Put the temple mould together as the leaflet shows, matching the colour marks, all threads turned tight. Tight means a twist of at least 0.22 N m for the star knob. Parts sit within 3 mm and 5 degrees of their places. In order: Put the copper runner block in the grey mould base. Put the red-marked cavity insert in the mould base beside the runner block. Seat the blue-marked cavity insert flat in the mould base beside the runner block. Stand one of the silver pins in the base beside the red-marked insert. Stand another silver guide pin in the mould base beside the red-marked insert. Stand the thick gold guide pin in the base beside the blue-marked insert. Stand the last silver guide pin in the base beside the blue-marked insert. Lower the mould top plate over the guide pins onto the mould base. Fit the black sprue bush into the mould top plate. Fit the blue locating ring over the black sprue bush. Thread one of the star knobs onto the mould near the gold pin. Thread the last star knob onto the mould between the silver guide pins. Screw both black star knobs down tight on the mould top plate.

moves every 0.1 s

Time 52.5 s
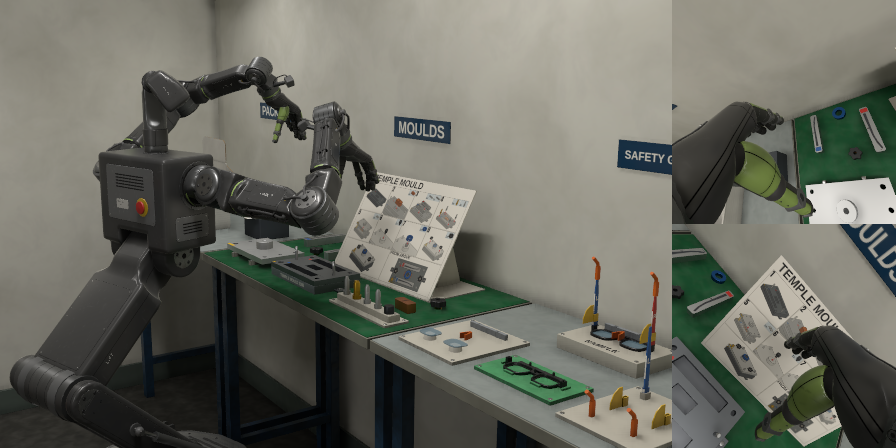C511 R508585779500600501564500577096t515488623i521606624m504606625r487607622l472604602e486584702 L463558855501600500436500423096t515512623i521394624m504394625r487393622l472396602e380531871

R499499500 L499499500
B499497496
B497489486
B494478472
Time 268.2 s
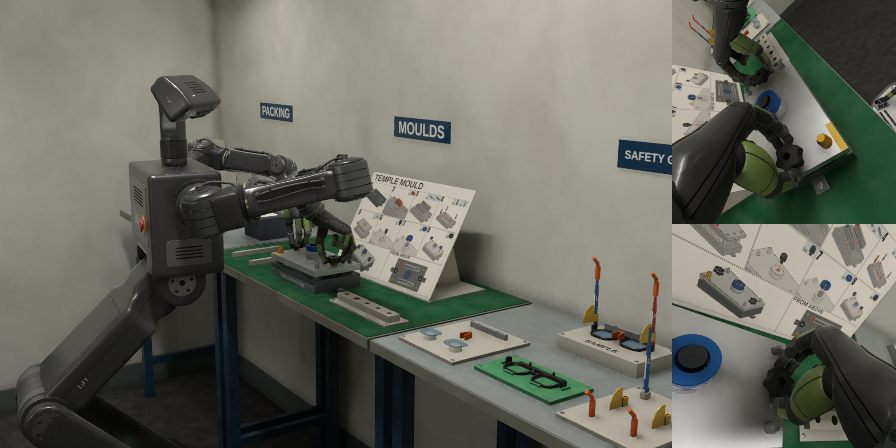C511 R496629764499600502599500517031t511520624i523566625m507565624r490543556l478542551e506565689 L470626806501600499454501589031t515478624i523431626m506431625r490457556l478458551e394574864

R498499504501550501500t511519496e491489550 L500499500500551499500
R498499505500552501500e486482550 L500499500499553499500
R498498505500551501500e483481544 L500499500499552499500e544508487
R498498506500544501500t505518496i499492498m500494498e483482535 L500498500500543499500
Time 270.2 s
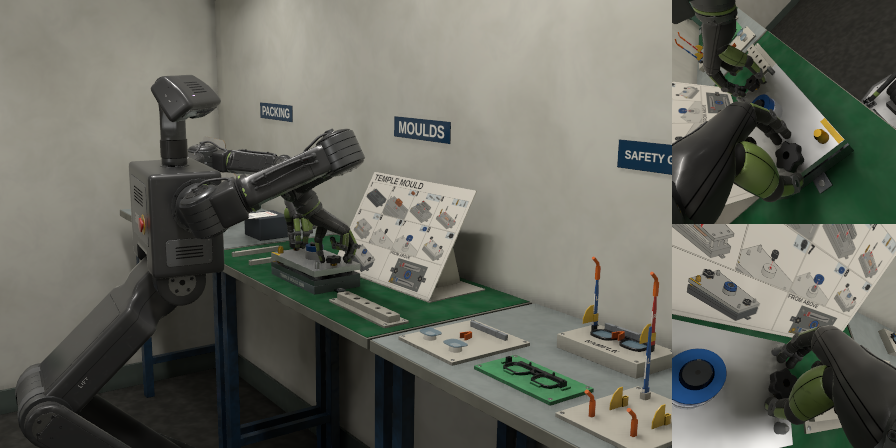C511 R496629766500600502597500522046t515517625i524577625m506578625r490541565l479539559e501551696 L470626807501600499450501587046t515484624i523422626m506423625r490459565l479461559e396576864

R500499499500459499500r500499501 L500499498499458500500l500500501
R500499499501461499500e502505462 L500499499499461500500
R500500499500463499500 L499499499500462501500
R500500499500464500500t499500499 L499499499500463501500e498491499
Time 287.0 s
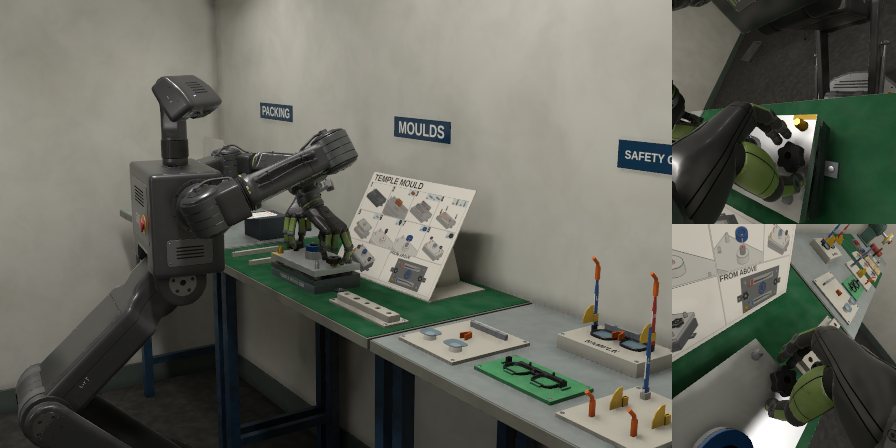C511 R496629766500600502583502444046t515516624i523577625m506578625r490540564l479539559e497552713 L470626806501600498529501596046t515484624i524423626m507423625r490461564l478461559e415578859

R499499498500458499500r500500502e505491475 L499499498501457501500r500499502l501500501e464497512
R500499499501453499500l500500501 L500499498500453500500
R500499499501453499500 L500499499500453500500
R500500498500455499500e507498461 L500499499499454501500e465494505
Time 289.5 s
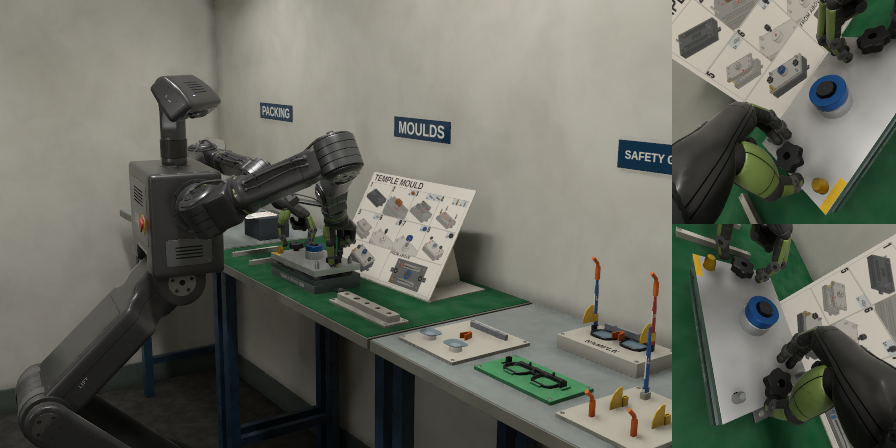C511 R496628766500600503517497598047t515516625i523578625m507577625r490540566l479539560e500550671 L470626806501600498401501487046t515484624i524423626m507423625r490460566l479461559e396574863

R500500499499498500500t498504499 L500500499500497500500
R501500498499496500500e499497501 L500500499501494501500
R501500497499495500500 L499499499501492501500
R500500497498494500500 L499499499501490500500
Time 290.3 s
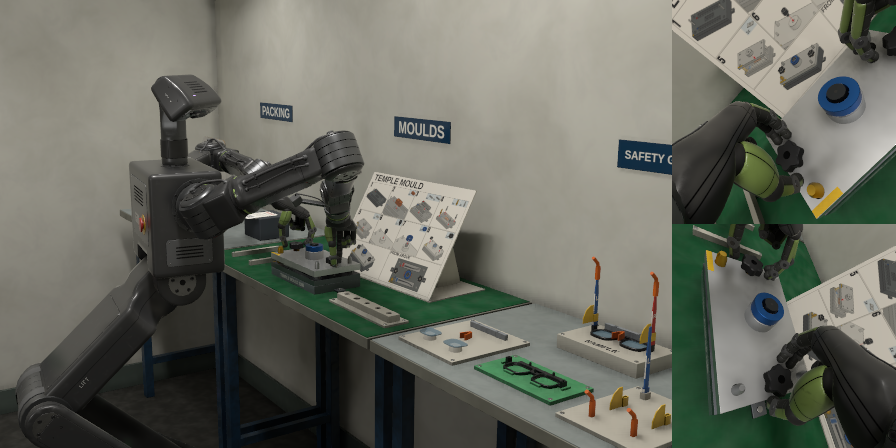C511 R496629765500600500509500600044t514518624i523578625m507577625r490540566l479539560e500550671 L470626806500600500405500470046t515484624i524423626m507423625r490460566l479461559e403573862

hold
Rt501511500i500488500m500488500 Lt500488500i500512500m500512500
Rt500504500i500498500m500498500 Lt500493499i500505499m500504499
Rt501514498i500494499m499495499r500501498l500500498 Lt500497500i500505500m500504500
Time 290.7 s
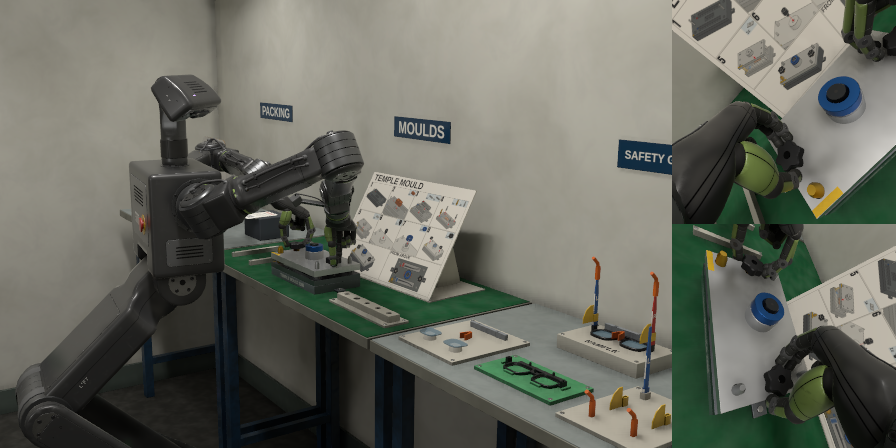C511 R496629764500600500509500600036t515520625i524571626m507571625r490540566l479539560e500550671 L470626806500600500405500470034t515478625i524429626m507429626r490460566l479461559e403573862

Rt502523494i499493498m499494497r500500497l501500497 Lt500495499i499505499m499504499
Rt503529491i499488497m499489496r500500497 L499499499t501483496i499512498m499510497r500500498l500500498
Rr500500497l501501497 Lt503472492i498516496m499515495r500500497
Rt503530490i498486496m500489496r500500497 Lt503470490i498517495m500516494l501500497
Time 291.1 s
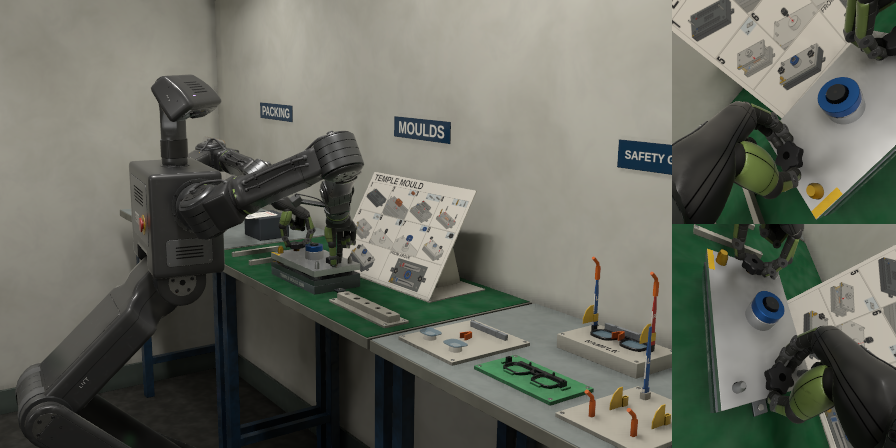C511 R496629764500600500510500600031t515524624i524570625m505569624r490540563l479539557e500550670 L470626806500600500405500470031t515477624i524430626m506430625r490460564l479461558e403573862

Ri498485496r500500497l500500498 Lt503470490i498517495r500500497
Rm500489497r500500497l500500498 Lt502474492i498516496m500514495r500500497l501499498
Rm500490497l500500498 Lt501480495i499513497m500512497l500500498
Rt504530490r500501497l500501498 Lr500500497l500500498
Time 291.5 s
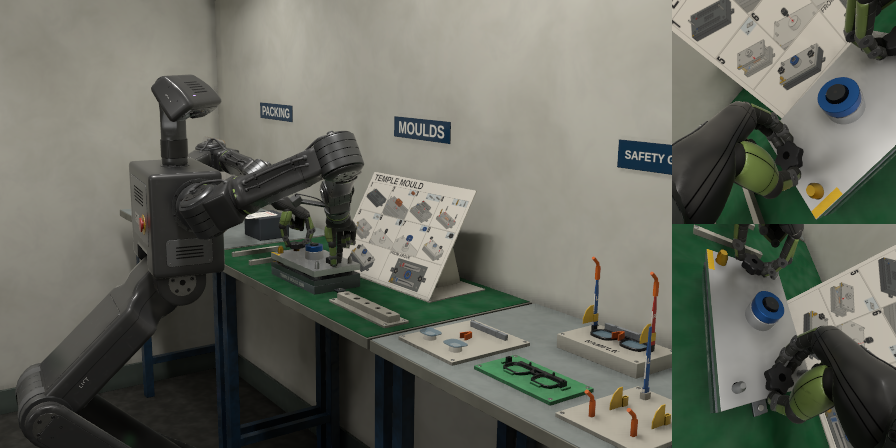C511 R496629764500600500510500600030t515523624i524570625m505568624r490540559l479540554e500550670 L470626806500600500405500470031t515476624i524431626m506430625r490460561l479460555e403573862

R499498501501503500500 L499499499500503500500t502475492i498515496m499514495l500500498
R499498501501509500500e501502500 L499500499500508500500t503471490i497516495m499515494r500499497l500499498
R499498501500516499500t504531490r500501499l500501498e502503502 L498500499499515500500t503470490i497517495m499516494l500499498
R500498501500522499500 L498499500499522500500l500499498
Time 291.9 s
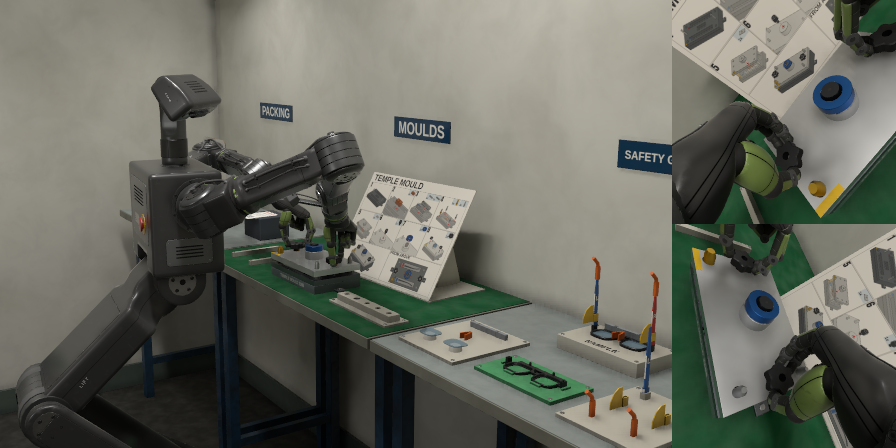C511 R496629764500600499522501598030t514523624i524570625m505568624r490541557l478541552e500550671 L470626806500600500402500482031t515476624i523431626m506430625r490460558l479459553e399574863

R500498502501525499500 L499499500500525500500r499499499
R500498502501527499500r499501499 L499499499500526500500l500499499
R501498502501527500500 L499499499499527500500
R501498502501527500500 L499499499499527500500t502473491i499515496m500514495r500499499l500499499
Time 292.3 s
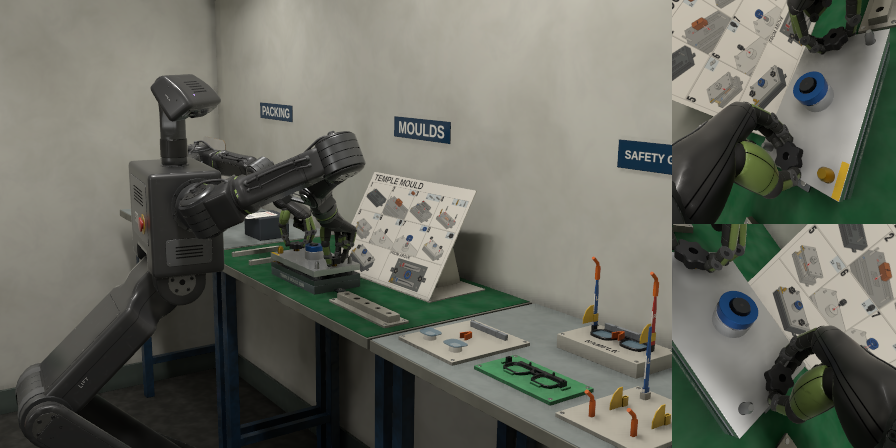C511 R496629764499600499557501582030t514523624i524569625m506568624r490542556l478541551e501550675 L470626806499600500402499521031t515476624i523431626m505430625r490459557l478458551e391576864

R501497502501527499500e499494524 L499499499499526499500t503470490i499517495m500515494
R501497502501526499500 L499499499499526499500r500498499
R501497502501526499500 L499499499500526500500i498516495
R501497502501527499500t507532489i498488497r500501499 L499499499500526500500
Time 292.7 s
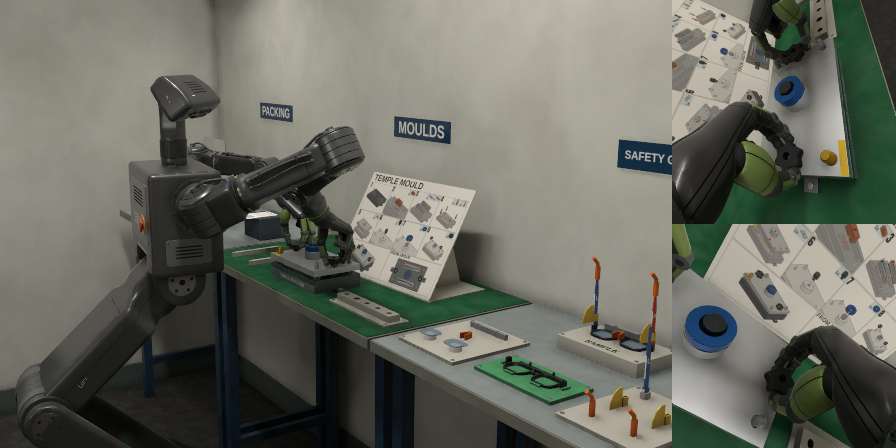C511 R496629764499600500584501554030t512523624i524569625m506568624r490542556l478541551e501549684 L470626806500600500417500556030t515476624i524432626m506431625r490457556l478458551e390577864

R501497502500527499500 L499499499500527500500
R501497502500526499500e495495529 L499499499500527500500
R501497502501526499500 L499499499499526500500
R501497502501527499500 L499499498499526500500e515500498
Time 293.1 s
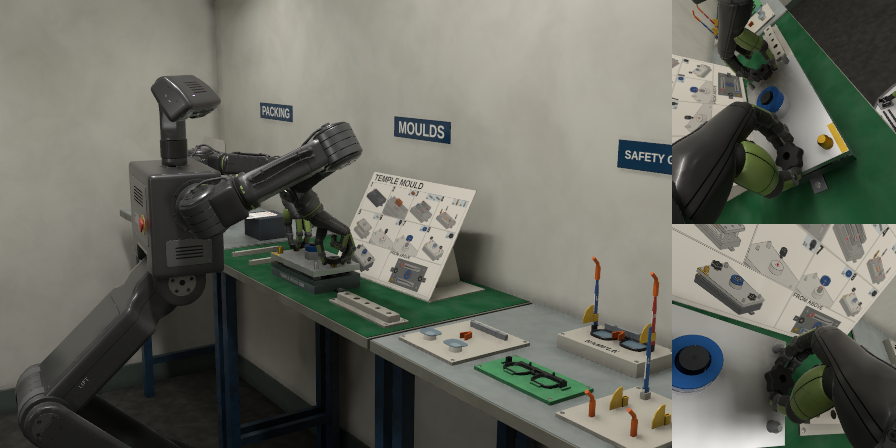C511 R496629764499600499599501517030t512523624i523569625m505568624r490543556l478541551e499547696 L470626806500600500445500584030t516477624i524431626m506431625r490457556l478458551e394579864

R501497502501523499500t509532489 L499499498500523500500
R501497502501516499500 L499499498500516500500t500469489
R499499499500500500500 L499499499500500500500
hold
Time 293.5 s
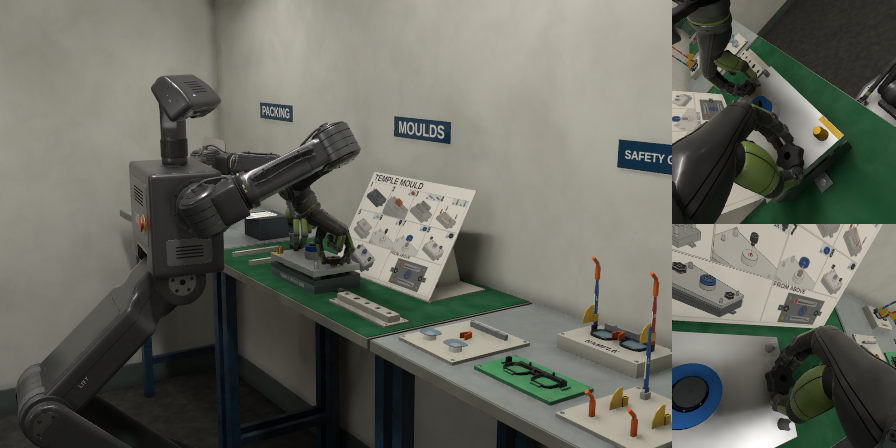C511 R495629764499600499600501498030t512524624i523570625m505568624r490543556l478541551e498548701 L470626807500600500463500593030t518477624i524431626m505432625r490457556l478458551e398579864

Rt510531489i498486496m500489496
Lt498470489
hold
hold
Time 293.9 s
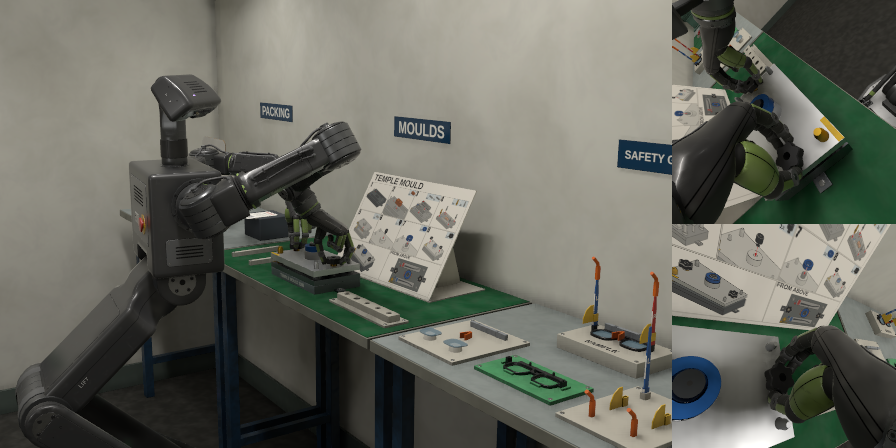C511 R495629764499600499600501500030t515524624i523570625m505568624r490543556l478541551e499548700 L470626806500600500461500592030t516477624i524431626m505432625r490457556l478458551e397579864

R501499500501503500500 L500499499500504500500
R500499501501508500500 L500499499500509500500
R500499501500514500500 L499498499500515500500
R500499501500518499500t506530490 L499498499500520500500t498469489m501513495
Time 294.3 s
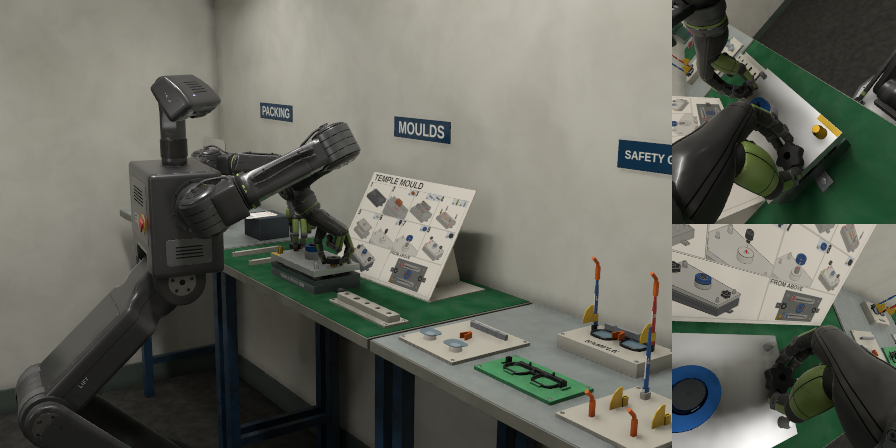C511 R495629764499600499599501488030t516524624i523570625m505568624r490543556l478541551e498548703 L470626806500600500472500596030t516477624i524431626m505432625r490457556l478458551e400579863

R500499500500521499500 L499498499500523500500
R500499500500522500500e496501516 L499498499500524500500e520500495
R501499500500519500500 L499498498500522500500
R501498500500516499500 L498498498500518500500t494471490i498518495
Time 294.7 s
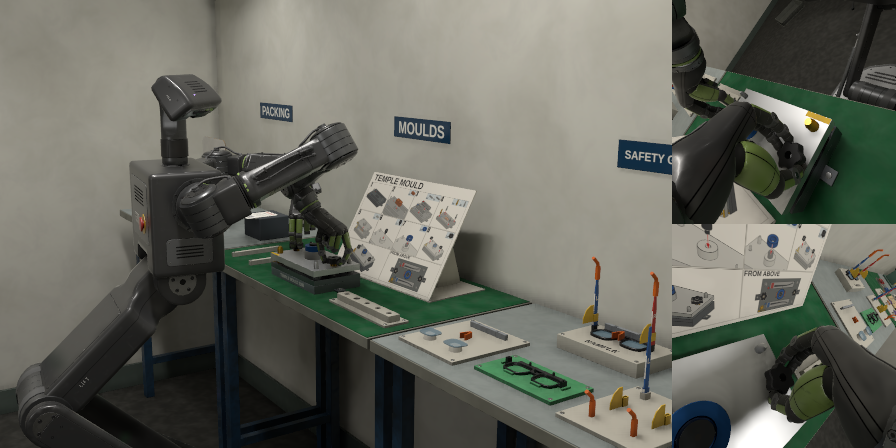C511 R495629764499600499592501460030t514524624i523570625m505568624r490543556l478541551e497549709 L471626806500600500504500600029t520476624i524431626m506433625r490457556l478458551e408580861

R500498499501511499500 L497498499500512500500
Lt491470490
hold
Lt490470490i498517495
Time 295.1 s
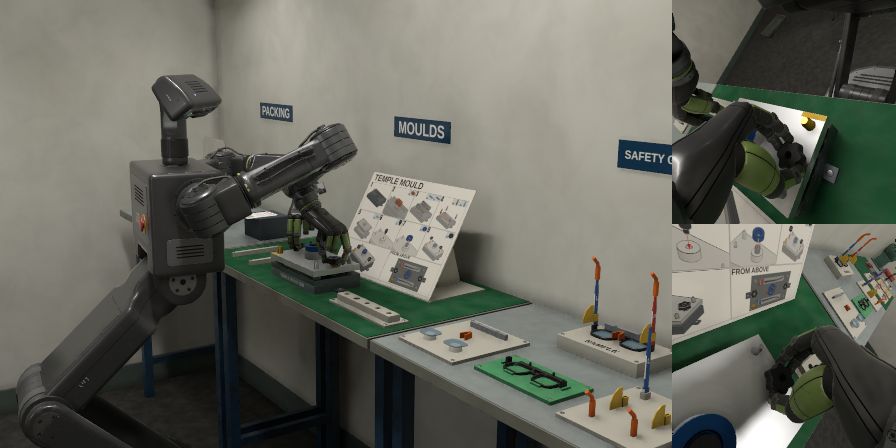C511 R495629764499600500588501452030t514524624i523570625m505568624r490543556l478541551e496549711 L471626806500600500514500599029t520476624i524431626m506433625r490457556l478458551e410580860

R501499500
Lt489470489
L498499499
hold
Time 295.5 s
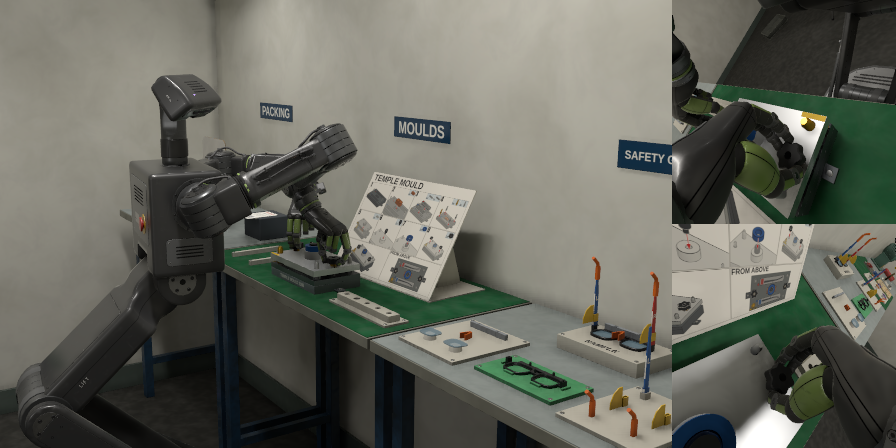C511 R495629764499600499588501452030t515524624i523570625m505568624r490543556l478541551e496549711 L471626806500600500514500599029t519476624i524431626m506432625r490457556l478458551e410580860

hold
R501499500500505500500
R501499500500512500500 Lt490470489
R501498499500520499500
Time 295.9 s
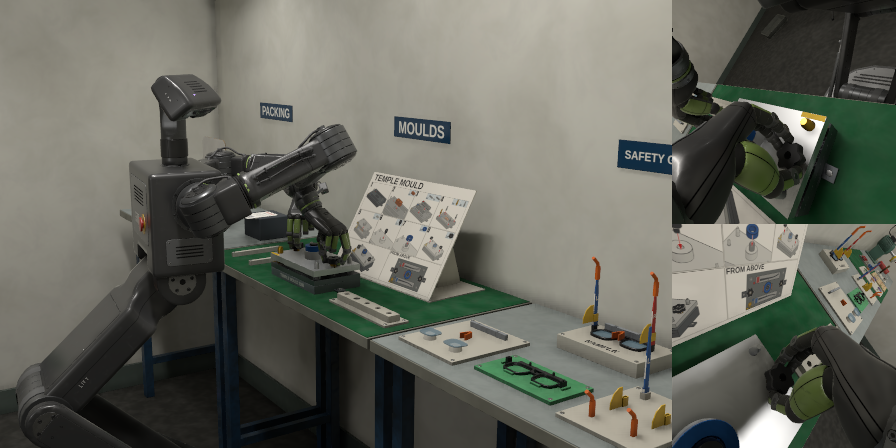C511 R495629764499600499584501445030t514524624i523570625m505568624r490543556l478541551e496550712 L471626806500600500514500599029t518476624i524431626m506432625r490457556l478458551e410580860

R500498499500527499500
R500499499500527500500
R500499499500523500500
R501498499500515499500 Lt490471489
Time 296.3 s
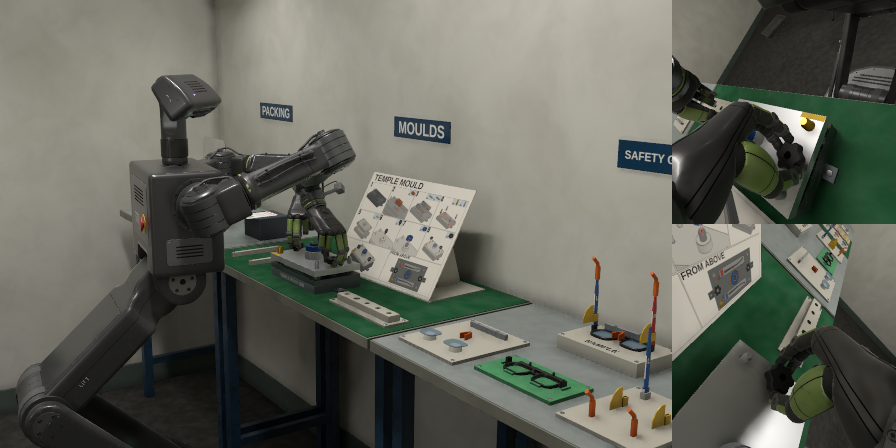C511 R495629764498600499559500419030t514524624i523570625m505568624r490543556l478541551e496553716 L470626807500600500514500599030t516476624i525431626m506432625r490457556l478458551e410580860

hold
hold
R501499499500501500500 Lt497471490i497515495
hold
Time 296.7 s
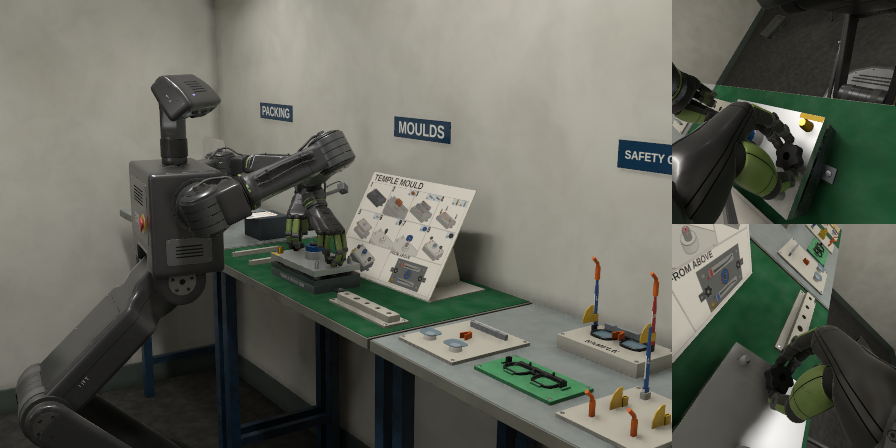C511 R495629764499600499554500416030t515524624i523570625m505568624r490543556l478541551e496554717 L470626807500600500514500599029t511476624i525432625m506431625r490457556l478458551e410580860

hold
Rt505522494i499489498m501493498 Lt498479494i498511497m500510497
Rt501506499i500497500m500498500 Lt499494499i499503500m500503500
Rt500499500i500501500m500501500 Lt500501500i500499500m500499500
Rt500497500i500503500m500503500 Lt500503500i500497500m500497500
R501499499t500494500i500505500m500505500r500500501 Lt499505500i500494500m500494500
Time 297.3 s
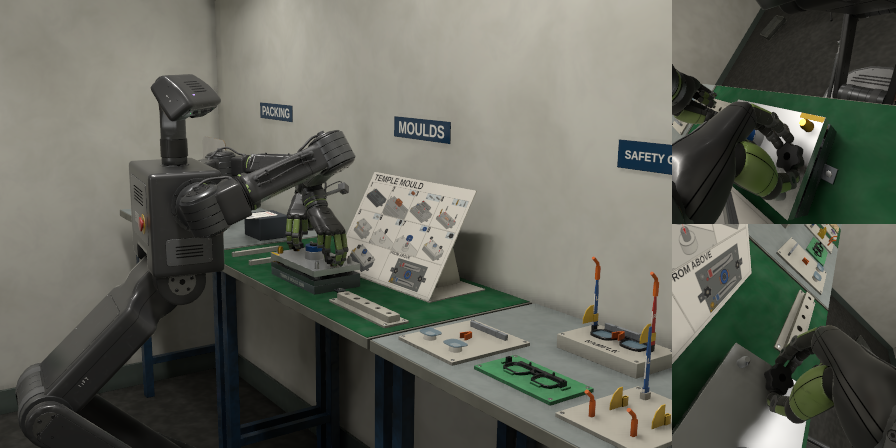C511 R495629764499600499554500416035t515521624i523572625m505570625r490543556l478541551e496554717 L470626806500600500515500599034t512479624i525430626m506429625r490457556l478458551e410580860

Rt501493500i500508500m500509500r500499502l500499501 Lt501507500i499491500m500491500r500501502l500501501
Ri500504500m501506500r500498506l501498505 Lt502505500m500494500r500502506l500502503
Rt500498500r500499504l500499504 Lt503502500i499497500m500498500r500502504l500502505
R499499499500497500500t500501500r500497505l501499506 Lr500502507
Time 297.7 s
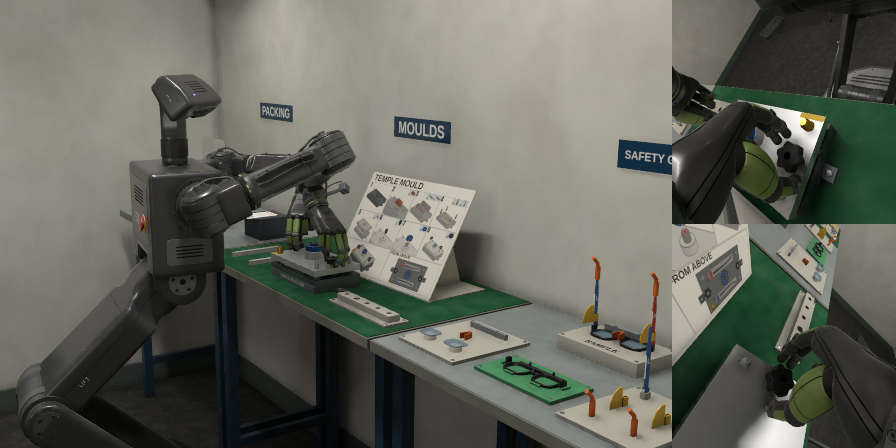C511 R496629764499600499554500416048t515515624i523578625m506577625r490541560l478540554e496554717 L470626806500600500515500599048t513484624i524422626m506422625r490459560l478460554e410580860

R499499499500488500500r500498504e499494497 Ll501502504
R499499498501476500500l501499504 Lr500500505l501502503
R500499498501463500500l500500502 Lr500500502l501501503
R500499499501455500500r500501501
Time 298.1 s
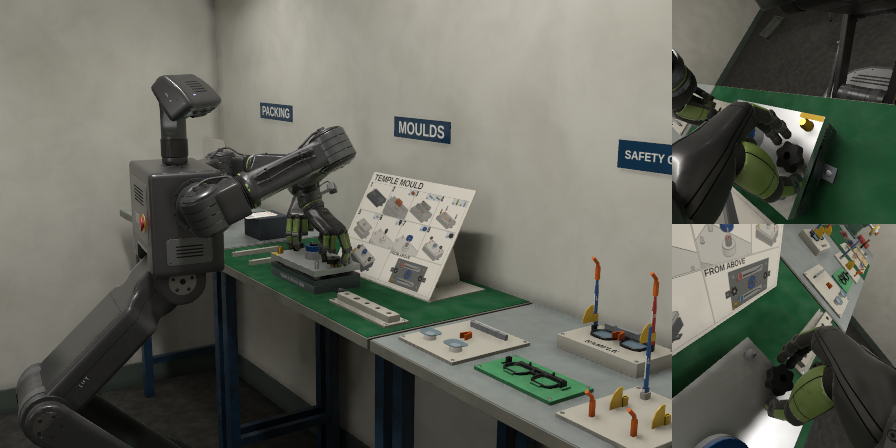C511 R496629764499600499580500440046t515516624i523578625m506577625r490539564l479539559e496551713 L470626807500600500515500599046t514484624i524422626m506423626r490460565l479462558e410580860

R500499499501452500500r500501501e505490471
R500498499501451500500r500501501 Ll500499501
R500499499500451500500
R500499499500451500500r500500501e507500455
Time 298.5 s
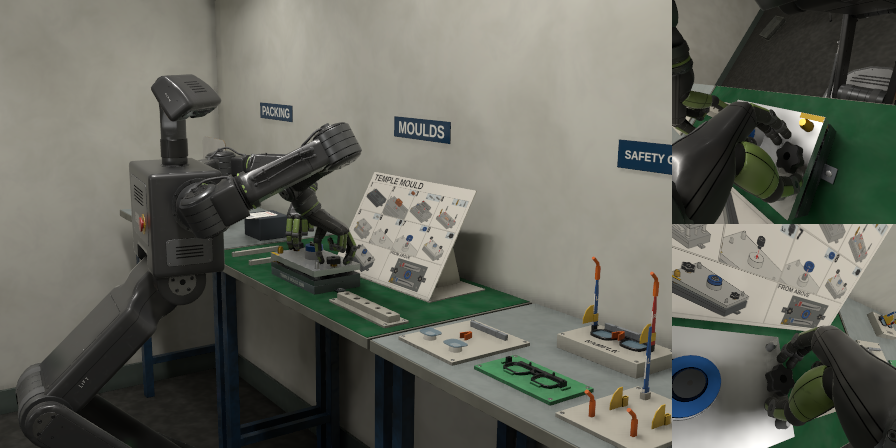C511 R496629764499600499599501510046t515516624i523578625m506577625r490540565l478539559e499548698 L470626806500600500515500599046t514484624i524422626m506423626r490460566l478461559e410580860

R500500499500451500500
R500499499501451500500e504507451
R500499498501452501500
R499499498500454501500m500500501e498505463
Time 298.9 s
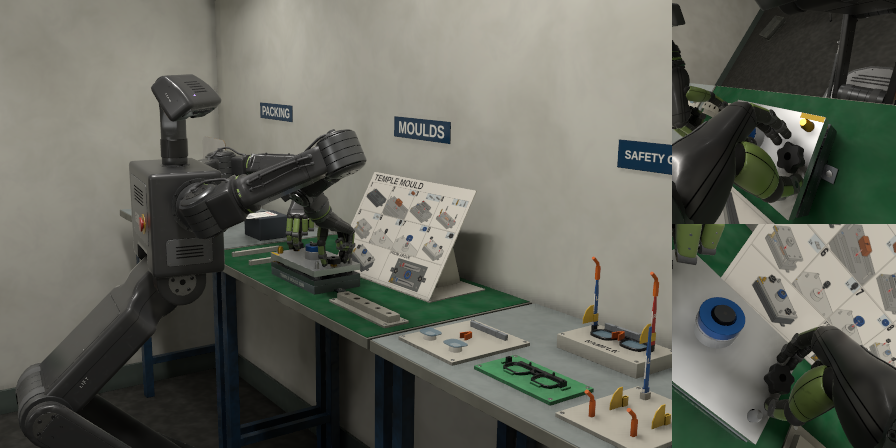C511 R495629764499600499566501575045t515516624i523578625m506575624r490540566l478539559e501550677 L470626806500600500515500599046t514484624i524422626m506423626r490460566l478461560e410580860

R500500500500461501500m501503501
R500500501500471501500
R500499500501484500500
Re499498499
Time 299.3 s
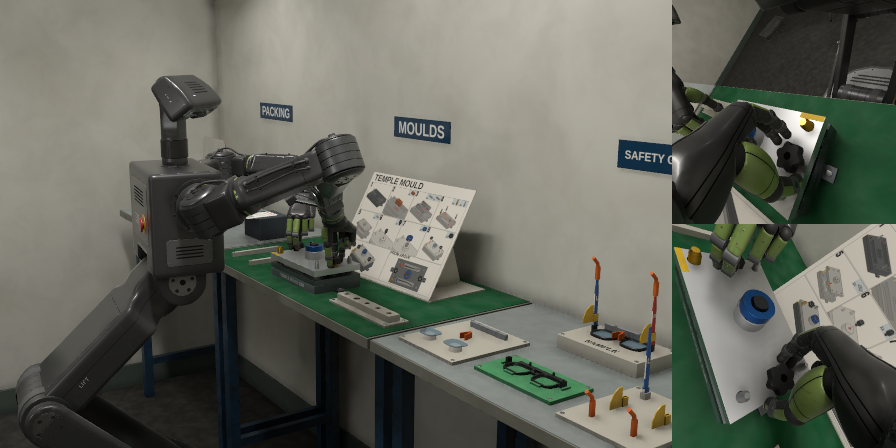C511 R496629764499600499529501596046t515516624i523578625m506578625r490540566l478539559e500551670 L470626806500600500515500599046t514484624i524422626m506423626r490460566l478461560e410580860

R499499499500499500500
hold
hold
R501499500500505500500
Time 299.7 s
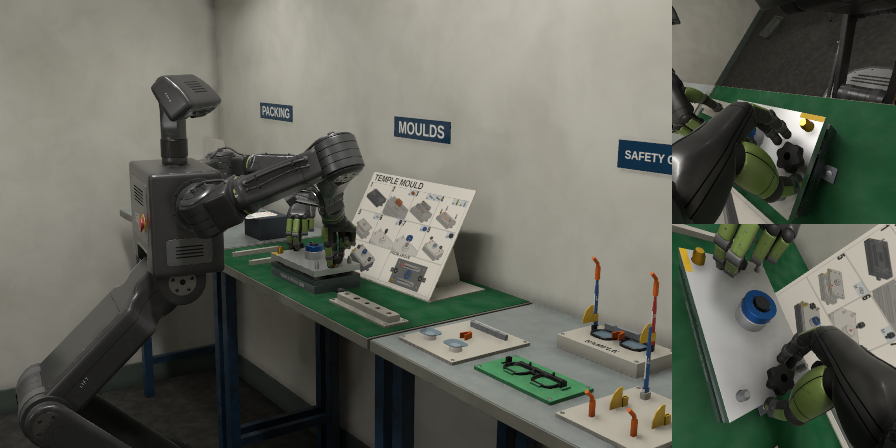C511 R496629764499600499527501596046t515516624i523578625m507578625r490540566l478539559e500550671 L470626806500600500515500599046t514484624i524422626m506423626r490460566l478461560e410580860

R501499500501510499500
R500498500501511499500
R500498500500510499500
R500498500500506499500
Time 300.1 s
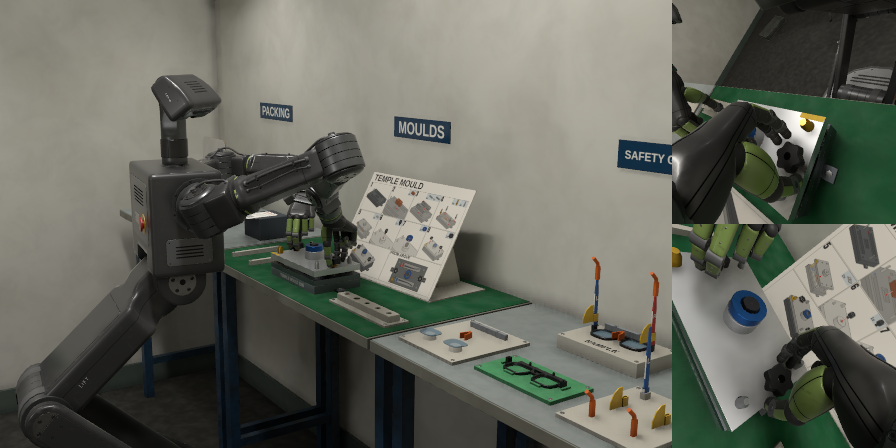C511 R496629764500600500541500591046t515516624i523578625m507578625r490540566l478539559e500551672 L470626806500600500515500599046t514484624i524422626m506423626r490460566l478461560e410580860

R499499500500502500500
hold
Rt500506500i500494500m500494500
Rt500512500i500488500m500488500
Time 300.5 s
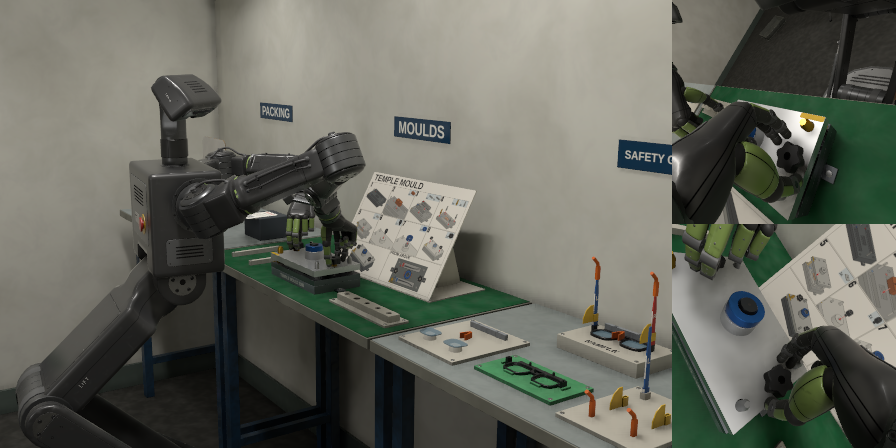C511 R496629764500600500542500591044t515517624i523577626m507577625r490540566l478539559e500551672 L470626806500600500515500599046t514484624i524422626m506423626r490460566l478461560e410580860

Rt500502500i500497500m500497500
Rt500507499i500499499m500499499r500500499l501500499
Rt501518495i499496498m499497497r500500497l501500497
Rt503529491i499489497m499490496
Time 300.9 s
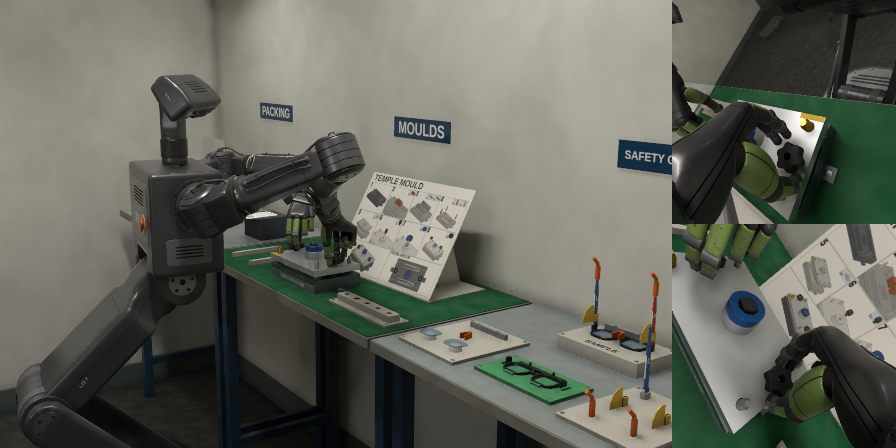C511 R496629764500600500542500591034t515521624i523570625m506571624r490540565l479539558e500551672 L470626806500600500515500599046t514484624i524422626m506423626r490460566l478461560e410580860

Rt503529491r500500497
Rt503530491i499486497m500489497r500500497l501500498
Rl501501498
Rm500489497r500500497l500500498
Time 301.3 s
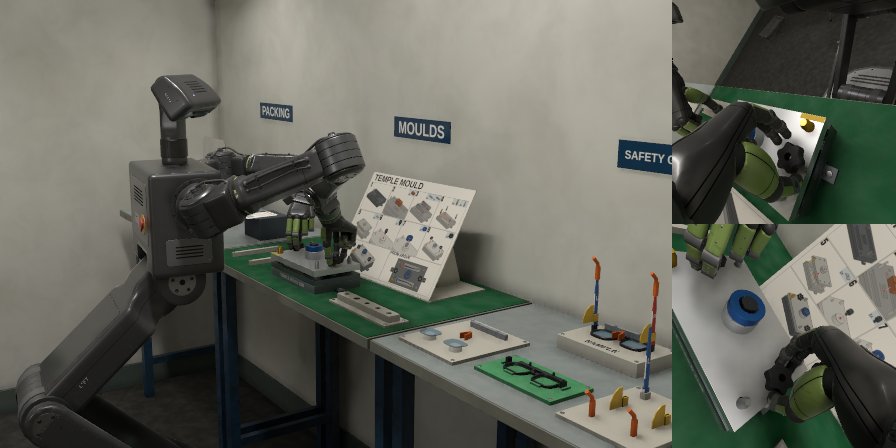C511 R496629764500600500542500591030t515523624i524569625m506568624r490540561l479540555e500551672 L470626806500600500515500599046t514484624i524422626m506423626r490460566l478461560e410580860

Rt503530490r500500497l500500498
Rt504531490l500500498
hold
Rr500501498l500501498
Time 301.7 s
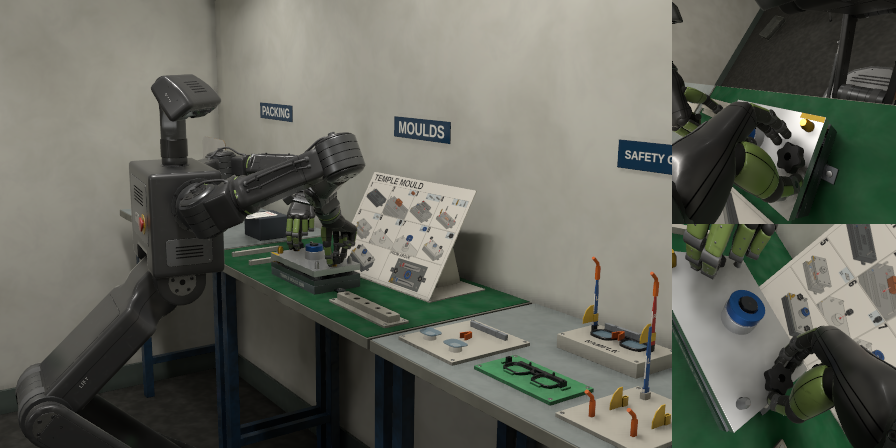C511 R496629764500600500542500591030t515523624i524569625m506568624r490540559l479540553e500551672 L470626806500600500515500599046t514484624i524422626m506423626r490460566l478461560e410580860

R500499501500505500500
R500499501501511500500
R500499501501517499500r500501499l500501499
R500499501500522499500
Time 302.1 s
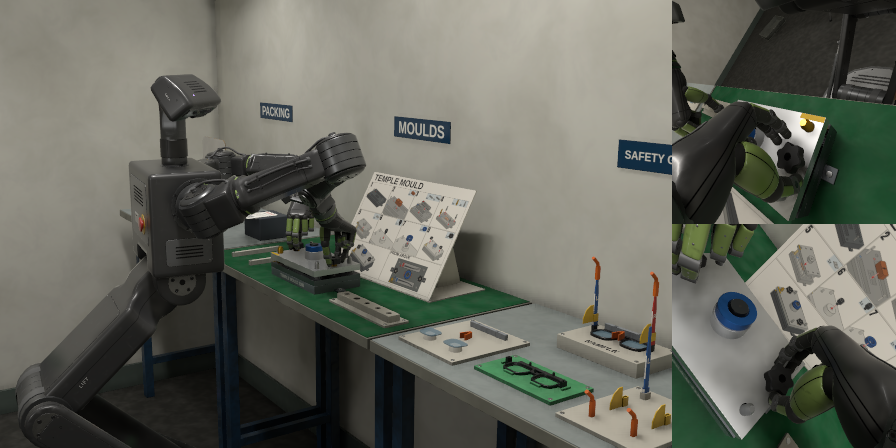C511 R496629764500600500559500581030t513523624i524569625m506568624r490541557l478541551e501551674 L470626806500600500515500599046t514484624i524422626m506423626r490460566l478461560e410580860

R500498501500525500500e500495521
R500498501500525500500t507531489r499502499
R500498501500525499500
R500498501501525499500
